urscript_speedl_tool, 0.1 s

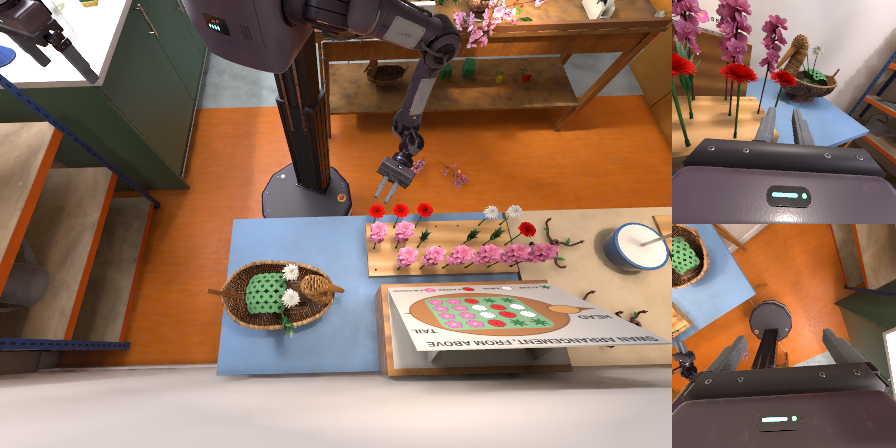R -529 424 505, -1 100 0, -92 -1 39, 110. L 130 863 445, -50 10 -86, -86 -20 47, 23. Base. Camera 960, -2 92 38, 100 2 0

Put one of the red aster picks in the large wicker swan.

speedl(in_tool([0.000, 0.000, 0.000, 0.00, 0.00, 0.00]), a=5) # right
rq_move(0) # right
speedl(in_tool([-0.021, -0.228, -0.104, -0.01, -0.32, 0.41]), a=5) # left
rq_move(201) # left
set_base([0.000, 0.000, 0.00])
